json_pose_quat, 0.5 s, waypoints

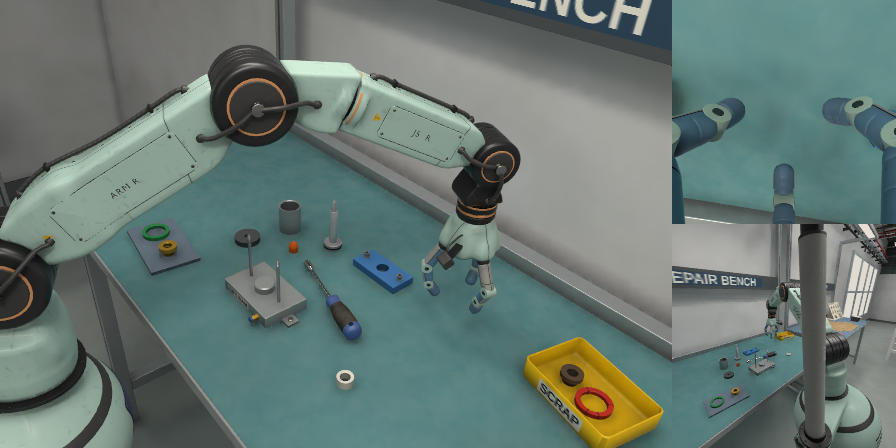R 555 -290 960, 0 1 -100, 30 95 1, 65, tips 0 -41 146, 35 20 147, -35 20 147. Base. Camera -123 -710 1591, 57 61 -55, 74 -67 3
{"arm": {"position": [0.555, -0.290, 0.960], "rotation": [0.000, 0.152, 0.988, 0.003], "gripper": 0.065, "thumb": [0.000, -0.041, 0.146], "index": [0.035, 0.020, 0.147], "middle": [-0.035, 0.020, 0.147]}, "base": [0.000, 0.000, 0.000]}

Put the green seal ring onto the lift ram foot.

{"arm": {"position": [0.479, -0.108, 0.983], "rotation": [-0.005, 0.225, 0.974, 0.003], "gripper": 0.066, "index": [0.035, 0.021, 0.147]}}
